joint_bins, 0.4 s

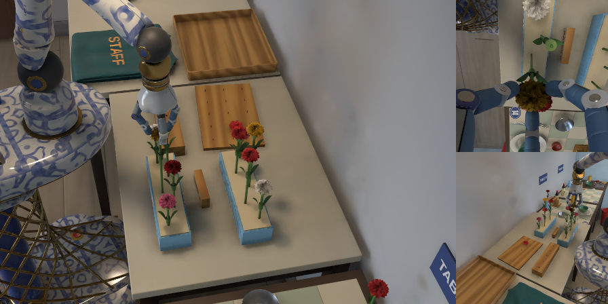R joints 31 3 -31 116 2 61 -17, 233 -309 285, 0 0 -100, 70 -71 0, 36, tips 0 -25 146, 22 13 146, -22 13 146. Torso joints 566. Base. Camera -184 -1195 1225, 40 57 -72, 84 -54 4

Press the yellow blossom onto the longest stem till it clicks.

128 128 128 128 128 128 128 74 128 119 130 138 134 131 118 133 131 128 128 128 128
